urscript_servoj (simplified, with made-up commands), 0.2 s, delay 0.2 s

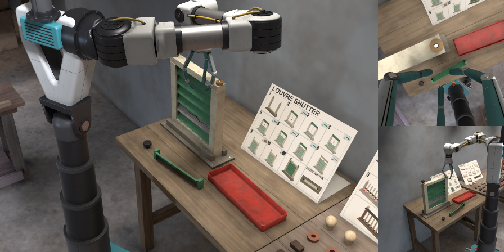R joints 98 60 -106 131 87 -80 -123, 452 -226 356, 1 1 -100, -97 -23 -1, 44, tips 0 -28 199, 24 14 199, -24 14 200. Torso joints 517. Base. Camera -870 -965 1206, 71 42 -56, 52 -86 0
servoj([1.7163, 1.0479, -1.8541, 2.2846, 1.5151, -1.3995, -2.1421])
rq_move(191)
set_thumb([0.000, -0.028, 0.199])
set_index([0.024, 0.014, 0.199])
set_middle([-0.024, 0.014, 0.200])
set_torso([0.517])
set_base([0.000, 0.000, 0.0000])

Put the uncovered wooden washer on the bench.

servoj([1.7733, 1.0494, -1.7921, 2.0938, 1.6302, -1.4809, -2.2431])
rq_move(192)
set_index([0.025, 0.014, 0.199])
set_middle([-0.024, 0.014, 0.199])
set_base([0.000, 0.000, 0.0003])
